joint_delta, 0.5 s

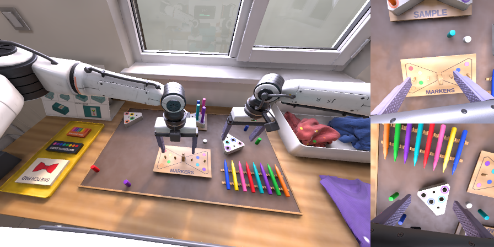R joints 98 41 -107 100 -91 74 -124, 494 -190 89, 10 0 -100, -6 100 0, 111. L joints 100 22 -109 105 94 -72 -97, 415 62 81, 1 0 -100, 6 -100 1, 112. Torso joints 318. Base. Camera 149 7 526, 68 7 -73, 9 -100 0

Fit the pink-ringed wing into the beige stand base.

R491522487551435461544500 L513589489473493484586500 B500500500
